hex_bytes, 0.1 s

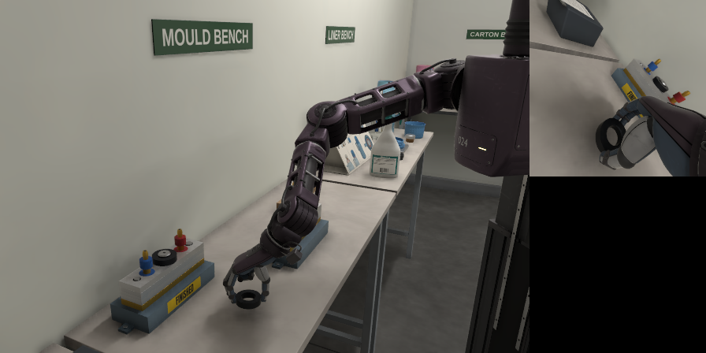R -32 520 774, 0 100 0, -100 0 4, 46, tips 13 9 105, 20 68 105, 5 68 105, -8 34 51, -18 33 46. Base. Camera 559, 0 32 95, 100 0 0

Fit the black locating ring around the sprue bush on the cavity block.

6F97AB7857F18138389BA800800800800800800800800800800800800800800800800800800
